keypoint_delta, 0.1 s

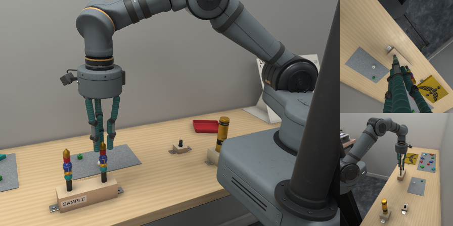R -151 371 651, 0 100 -1, 45 0 -90, 23. Camera 1393, 2 39 92, 100 -6 0

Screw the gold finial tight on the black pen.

R500499500485500487516500513
